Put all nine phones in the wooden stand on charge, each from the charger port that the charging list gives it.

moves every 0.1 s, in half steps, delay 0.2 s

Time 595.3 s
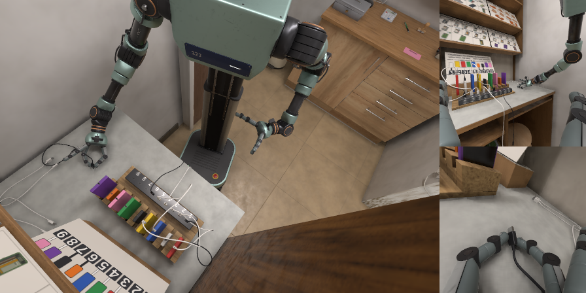C564 R382743333491540409411455489056t500485645i512604628m488512646e426670433 L550701363406480473471505596126t500596632i512397628m488397628e620648424

R497502500498492501500
R496500501500492500500t500501501
R496500501501492502500
R498498501500490503500
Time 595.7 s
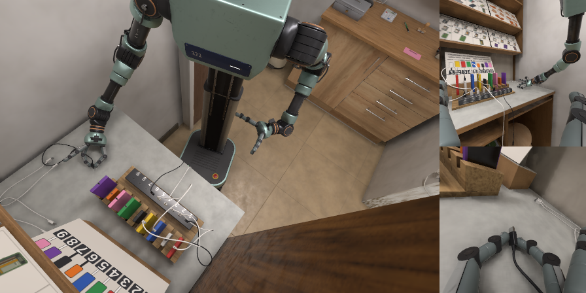C564 R381743333495539408412455485054t500486645i512604628m488512646e425669432 L550701363406480473471505596126t500596632i512397628m488397628e620648424

R498498501498490501500t500501500
R498498501498492501500
R500498500500492500500
R500496500500490500500
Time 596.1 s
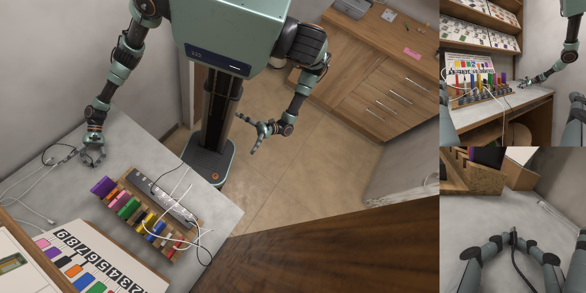C564 R381743333501539408414454479053t500487646i512604628m488512646e423669430 L550701363406480473471505596126t500596632i512397628m488397628e620648424

R498496501498490501500
R500498500498492501500
hold
R500498500
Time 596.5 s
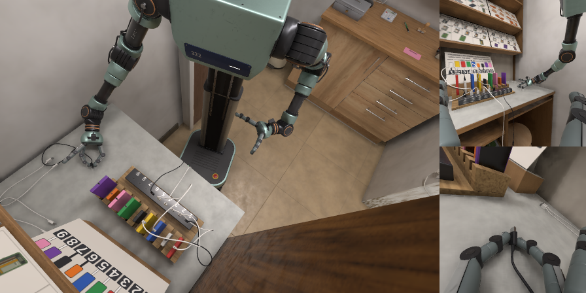C564 R381743333507538408415453474053t500487646i512604628m488512646e422668427 L550701363406480473471505596126t500596632i512397628m488397628e620648424

hold
hold
hold
Rt500498500m500491497
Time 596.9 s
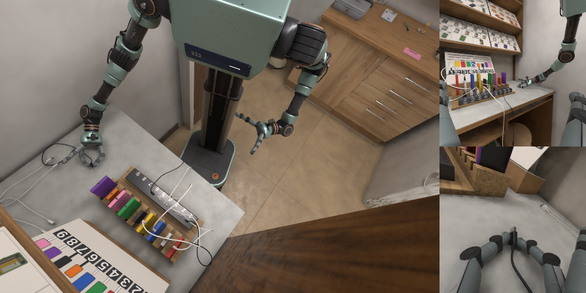C564 R381743333508538408416453473053t500487646i512604628m488512646e421668426 L550701363406480473471505596126t500596632i512397628m488397628e620648424

Rt500499500m500482491
Rm500482491
Rt500504499m500483490
Rt500509497m500483489
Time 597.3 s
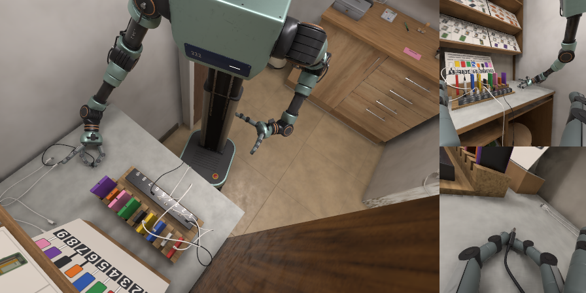C564 R381743333508538408416453473051t500485646i512604628m488503643e421668426 L550701363406480473471505596126t500596632i512397628m488397628e620648424

Rt500513495
Rt500518492
Rt500520492
Rt500521491
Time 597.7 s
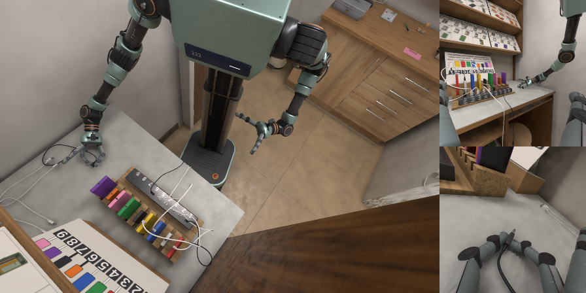C564 R381743333508538408416453473051t500484647i512604628m488500642e421668426 L550701363406480473471505596126t500596632i512397628m488397628e620648424

hold
hold
R496482501503498500500
R492464499507498502500
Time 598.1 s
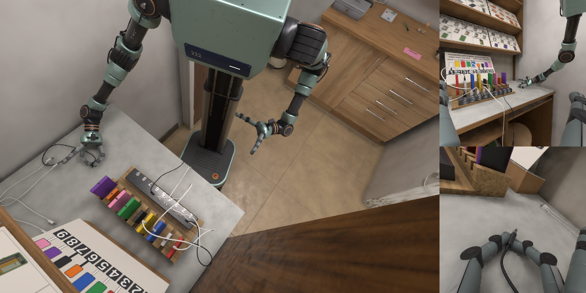C564 R381743333508538408416453473048t500488646i512604628m488503642e421668426 L550701363406480473471505596126t500596632i512397628m488397628e620648424

R498456494514494501500
R505458488523488502500
R504472483529486504500
R500490484532490507500
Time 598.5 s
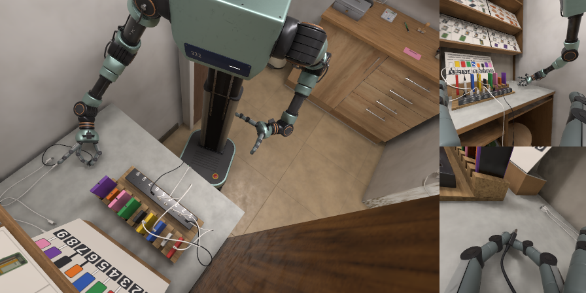C564 R380736332511546412417455466048t500488646i512604628m488503642e419666432 L550701363406480473471505596126t500596632i512397628m488397628e620648424

R491500486536494509500
R481504490539500512500
R471502493540506514500
R463496497540512516500
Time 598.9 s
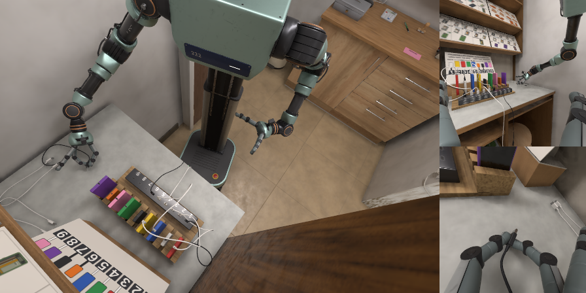C564 R380735330514564424422460452048t500488646i512604628m488503642e415663431 L550701363406480473471505596126t500596632i512397628m488397628e620648424

R453484500539518522500
R446470501536526525500
R438448500534534529500
R435428500528542534500
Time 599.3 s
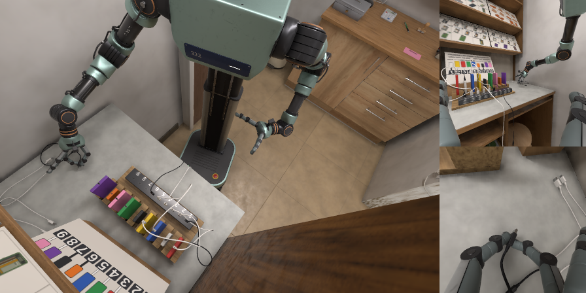C564 R370733329496586449422466448048t500488646i512604628m488503643e413663425 L550701363406480473471505596126t500596632i512397628m488397628e620648424

R442412502518546534500
R450402502510548534500
R459394503501548533500
R467392504494546531500
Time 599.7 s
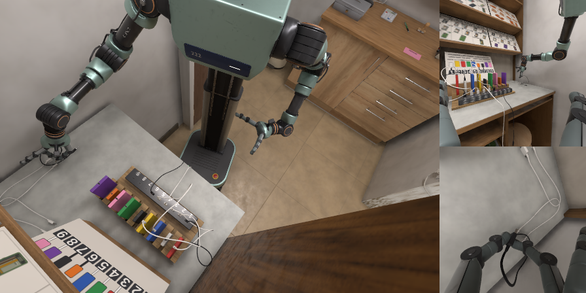C564 R355717330463588471417454467048t500488646i512604628m488503643e412662419 L550701363406480473471505596126t500596632i512397628m488397628e620648424

R475386505487546529500
R482386507483546527500
R492388509479542525500
R500386510472540523500
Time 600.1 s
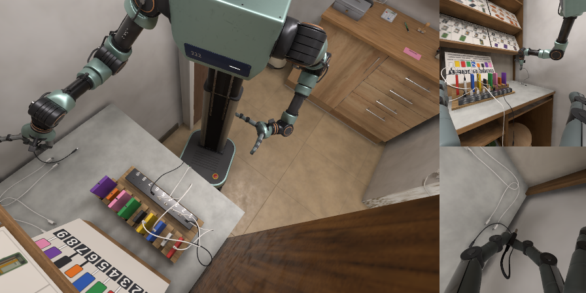C564 R348693331437576484423436499048t500488646i512604628m488503643e412662415 L550701363406480473471505596126t500596632i512397628m488397628e620648424

R506386511468540521500
R510386512466538518500
R519386513462534516500
R526388512457530515500
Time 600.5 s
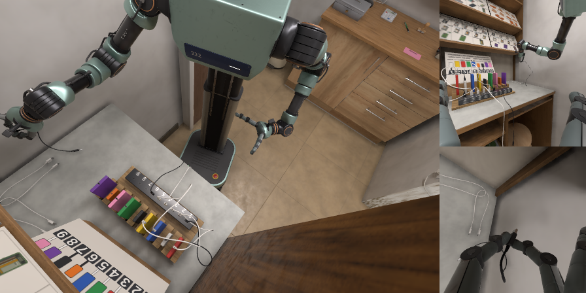C564 R348668333422561491440428535048t500488646i512604628m488503643e411661411 L550701363406480473471505596126t500596632i512397628m488397628e620648424

R530388508454526510500
R534388503450520505500
R539396496453512503500
R539406491456504500500
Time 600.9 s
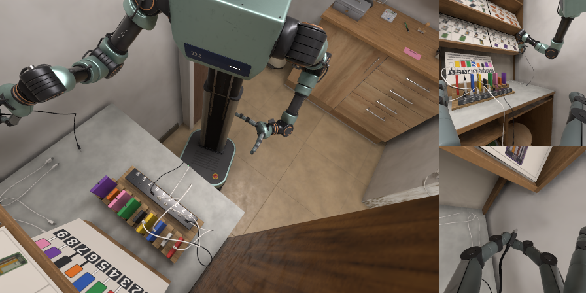C564 R352647335415552490455439565048t500488646i512604628m488503643e409659407 L550701363406480473471505596126t500596632i512397628m488397628e620648424

R531428487467498498500
R522450489477496498500
R513474494489496499500
hold
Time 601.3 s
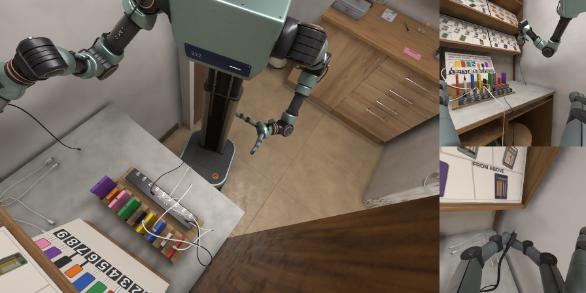C564 R360626332414546477458464584048t500488646i512604628m488503643e407655402 L550701363406480473471505596126t500596632i512397628m488397628e620648424

hold
hold
hold
hold
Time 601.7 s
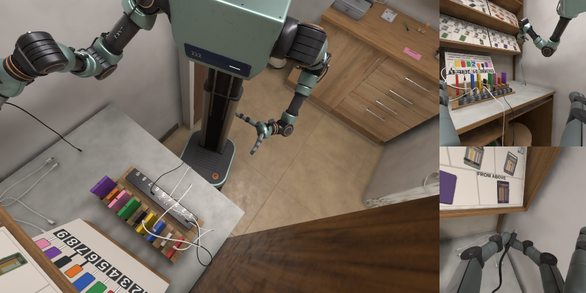C564 R361624332415546475457467584048t500488646i512604628m488503643e406654401 L550701363406480473471505596126t500596632i512397628m488397628e620648424

hold
hold
hold
hold
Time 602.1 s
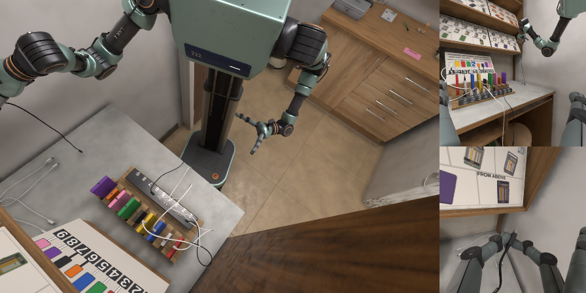C564 R361624332415546475457467584048t500488646i512604628m488503643e406654401 L550701363406480473471505596126t500596632i512397628m488397628e620648424

hold
hold
hold
hold
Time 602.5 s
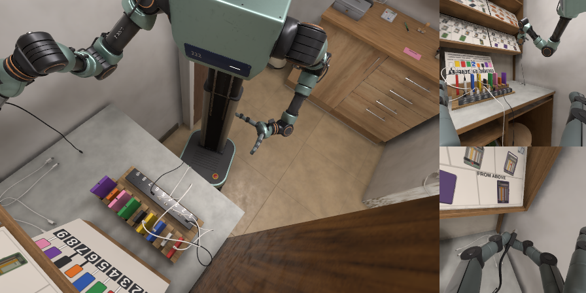C564 R361624332415546475457467584048t500488646i512604628m488503643e406654401 L550701363406480473471505596126t500596632i512397628m488397628e620648424

R512478493492496499500
R526456484483488498500
R544438471476478496500
R555426462472470495500
R568422457474462493500
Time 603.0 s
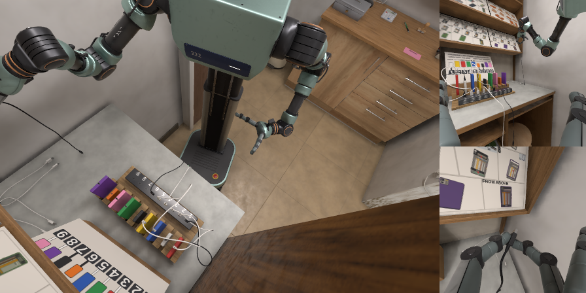C564 R363621330416545471455471584048t500488646i512604628m488504643e405653399 L550701363406480473471505596126t500596632i512397628m488397628e620648424

R578430456478456492500
R586436457481450493500
R595444460486448493500
R602454467489446493500
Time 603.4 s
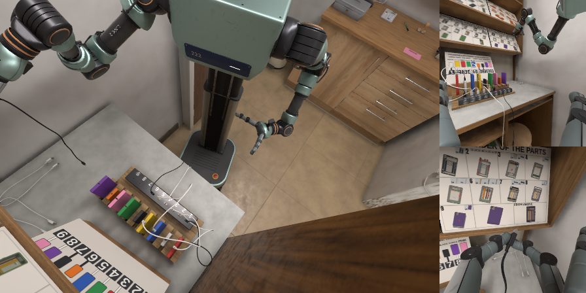C564 R378604320431540440431490572048t500488646i512604628m488504643e402647394 L550701363406480473471505596126t500596632i512397628m488397628e620648424

R608466473492446491500
R612474482497444490500
R613482489500444490500
R614490499501446489500
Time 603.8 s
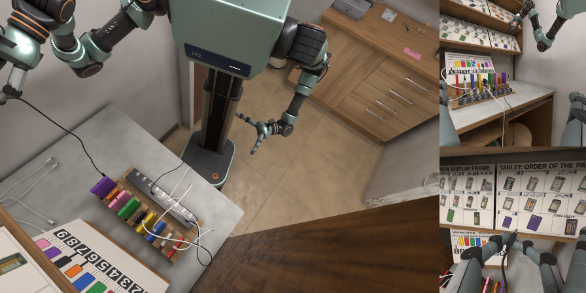C564 R400594311462537415409499541048t500488646i512604628m488504643e400642391 L550701363406480473471505596126t500596632i512397628m488397628e620648424

R614498506503446487500
R616504515505444488500
R612510522508446485500
R611518530512446483500
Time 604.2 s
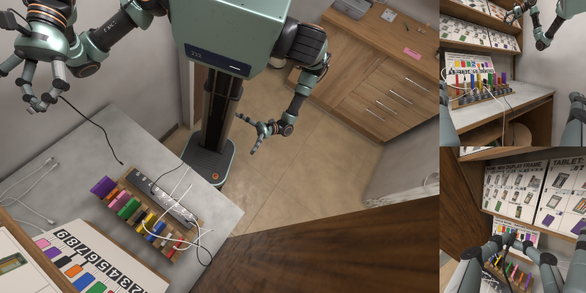C564 R423592310496538408400506507048t500488646i512604628m488504643e399640389 L550701363406480473471505596126t500596632i512397628m488397628e620648424

R607522538513448481500
R604526546516448482500
R599530553517448480500
R593532558519448479500
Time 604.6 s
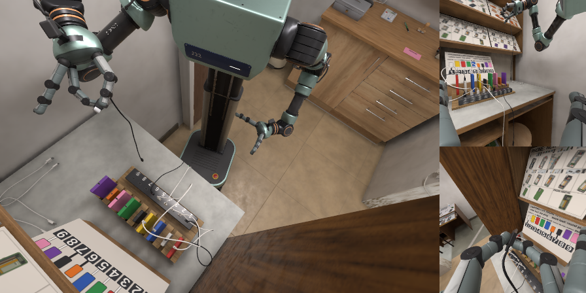C564 R451596316540542419408520465048t500488646i512604628m488504643e402642386 L550701363406480473471505596126t500596632i512397628m488397628e620648424

R589534564521448478500
R584534573521448475500
R581532581523446471500
R572530586524446470500
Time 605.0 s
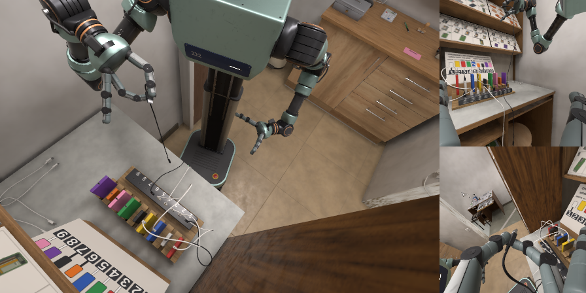C564 R469602327569543442428536441048t500488646i512604628m488504643e411651384 L550701363406480473471505596126t500596632i512397628m488397628e620648424

R564530590523446468500
R558530595522444461500
R552532594524448457500
R544536581524460457500
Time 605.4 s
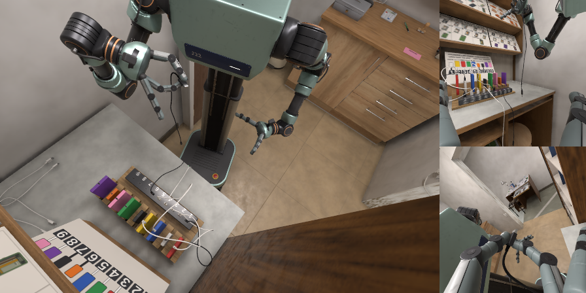C564 R487609345593531481465559427048t500488646i512604628m488504643e428665387 L550701363406480473471505596126t500596632i512397628m488397628e620648424

R538544565522476461500
R532566536526498475500
R528586508532516494500
R515602487531526513500
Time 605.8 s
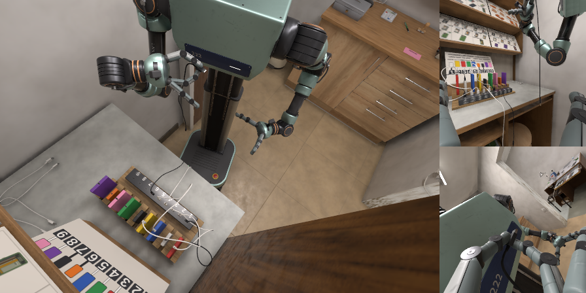C564 R498615364599500517511574434048t500488646i512604628m488504643e461678405 L550701363406480473471505596126t500596632i512397628m488397628e620648424

R501608473526530528500
R487610469522530536500
R479608471519528542500
R470606476517524543500
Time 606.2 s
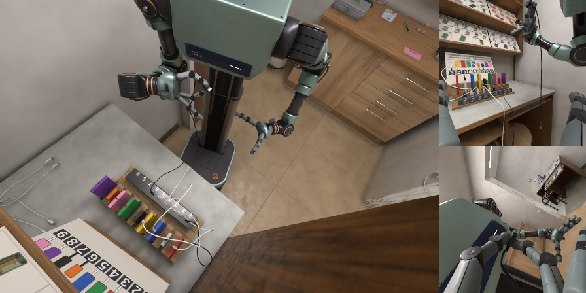C564 R504635365600496503505587451048t500488646i512604628m488504643e470678428 L551701364406480473471505596126t500596632i512397628m488397628e620648424

R461604481515524543500
R452600483512522542500
R443598485512520542500
R439594486512518539500
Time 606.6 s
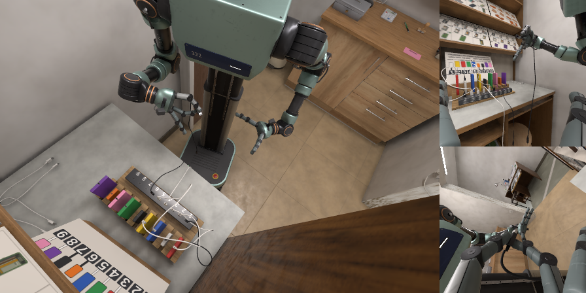C564 R497663358594530483466588468048t500488646i512604628m488504643e461677438 L550701363406480473471505596126t500596632i512397628m488397628e620648424

R436594488515518537500
R437598490523522531500
R443598488531526521500
R459592479539534504500
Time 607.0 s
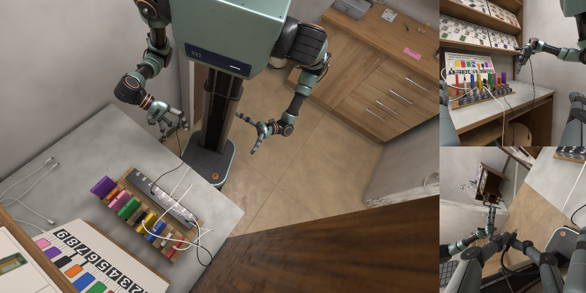C564 R484685355578558476438577483048t500488646i512604628m488504643e452675443 L550701363406480473471505596126t500596632i512397628m488397628e620648424

R476578468545544491500
R482558453548552486500
R477540441548558486500
R468524433545560489500
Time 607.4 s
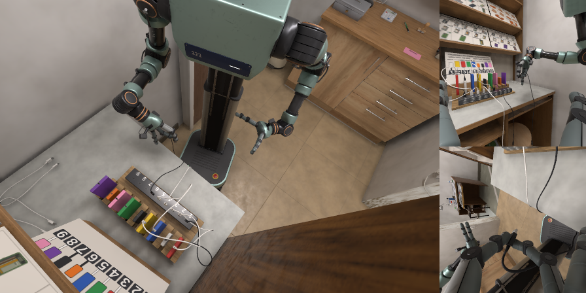C564 R474705350569568476435573521048t500488646i512604628m488504643e452676441 L550701363406480473471505596126t500596632i512397628m488397628e620648424

R457514426540564492500
R445510418536566493500
R437508412533566493500
R433514410528560493500
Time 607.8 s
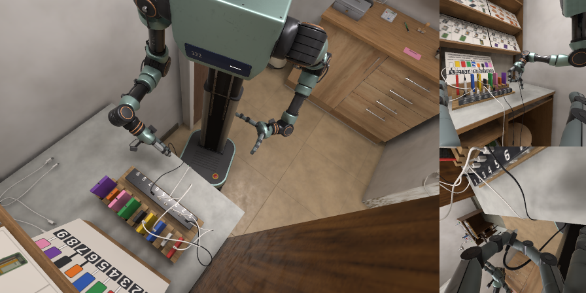C564 R468711338565570471458565563048t500488646i512604628m488504643e452678430 L550701363406480473471505596126t500596632i512397628m488397628e620648424

R436526410522554495500
R446546420515540496500
R462562438507524499500
R478560464503512500500
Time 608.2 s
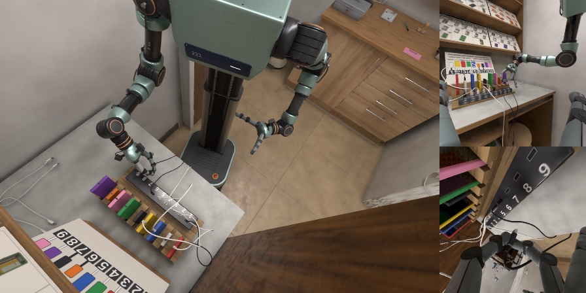C564 R453716316551575459502547588048t500488646i512604628m488504643e447678415 L550701363406480473471505596126t500596632i512397628m488397628e620648424

R489548483
R496524495
hold
hold
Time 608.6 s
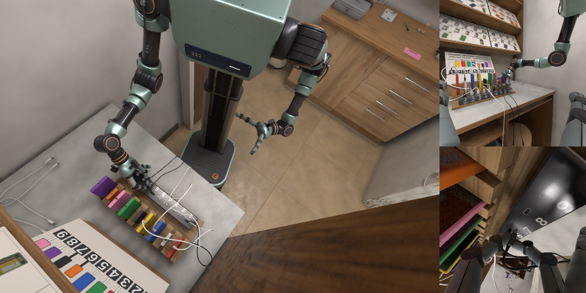C564 R447728306548576457513543589048t500488646i512604628m488504643e446677406 L550701363406480473471505596126t500596632i512397628m488397628e620648424

hold
hold
hold
hold
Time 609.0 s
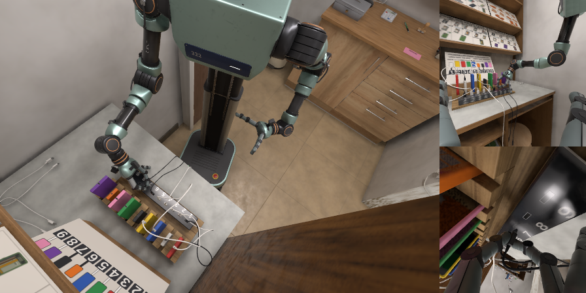C564 R447729306547576456513543589048t500488646i512604628m488504643e446677406 L550701363406480473471505596126t500596632i512397628m488397628e620648424

hold
hold
hold
hold
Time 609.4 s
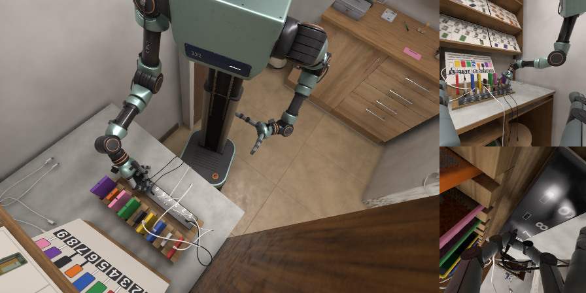C564 R447729306547576456513543589048t500488646i512604628m488504643e446677406 L550701363406480473471505596126t500596632i512397628m488397628e620648424

hold
hold
hold
hold
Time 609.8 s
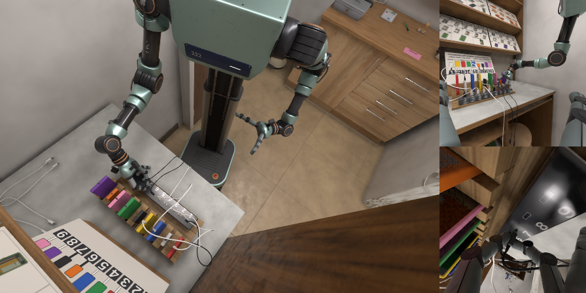C564 R447729306547576456513543589048t500488646i512604628m488504643e446677406 L550701363406480473471505596126t500596632i512397628m488397628e620648424

hold
hold
hold
hold
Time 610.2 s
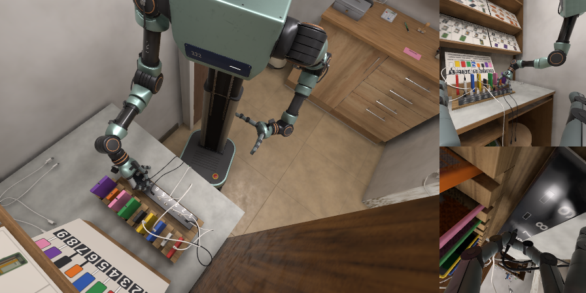C564 R447729306547576456513543589048t500488646i512604628m488504643e446677406 L550701363406480473471505596126t500596632i512397628m488397628e620648424

hold
R497500500500498497500
R494502499502494493500
R494502499501492492500
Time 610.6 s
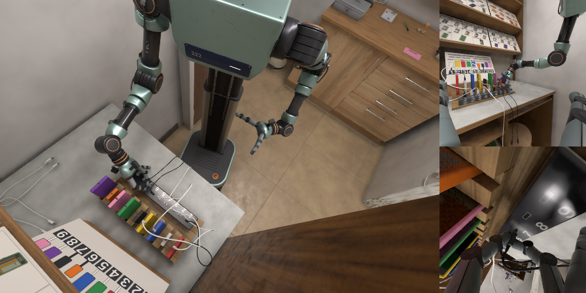C564 R447729306547576456513543589048t500488646i512604628m488504643e446677406 L550701363406480473471505596126t500596632i512397628m488397628e620648424

R495502497501494492500
R496502498
R498502501
R501506502
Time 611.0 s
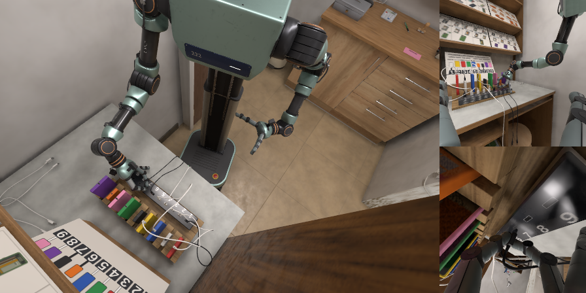C564 R446730305553574459511542590048t500488646i512604628m488504643e443675403 L550701363406480473471505596126t500596632i512397628m488397628e620648424

R501508502
R501510502
R500512503
R500514503
